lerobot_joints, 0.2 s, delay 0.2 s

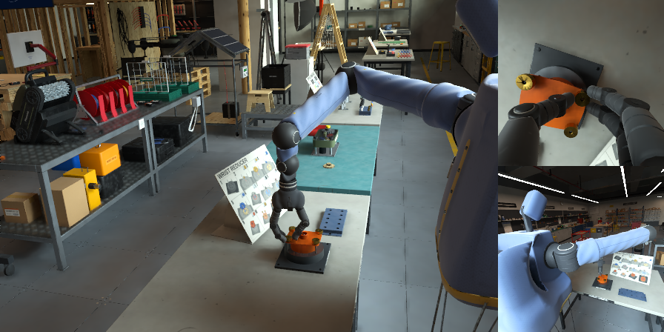R joints 100 48 -113 121 -73 -3 146, 633 -256 102, 0 0 -100, 96 27 0, 19, tips 0 -22 176, 15 19 178, -15 20 178. Torso joints 772. Base. Camera 282 1134 871, 31 -89 -33, -95 -31 -5
{"j1.pos": 99.8, "j2.pos": 47.5, "j3.pos": -113.5, "j4.pos": 120.6, "j5.pos": -72.9, "j6.pos": -2.9, "j7.pos": 145.8, "grip.pos": 12, "thumb_x.pos": 0.0, "thumb_y.pos": -21.7, "thumb_z.pos": 175.9, "index_x.pos": 15.2, "index_y.pos": 19.0, "index_z.pos": 177.6, "middle_x.pos": -15.2, "middle_y.pos": 20.5, "middle_z.pos": 178.2, "t1.pos": 771.7, "forward.pos": 0.0, "left.pos": 0.0, "turn_left.pos": 0.0}

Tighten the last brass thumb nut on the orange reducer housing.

{"j1.pos": 99.8, "j2.pos": 47.7, "j3.pos": -113.5, "j4.pos": 120.6, "j5.pos": -72.9, "j6.pos": -3.0, "j7.pos": 145.9, "grip.pos": 14, "thumb_x.pos": 0.0, "thumb_y.pos": -21.7, "thumb_z.pos": 175.7, "index_x.pos": 15.2, "index_y.pos": 21.8, "index_z.pos": 177.7, "middle_x.pos": -15.2, "middle_y.pos": 23.0, "middle_z.pos": 178.2, "t1.pos": 771.7, "forward.pos": 0.0, "left.pos": 0.0, "turn_left.pos": 0.0}
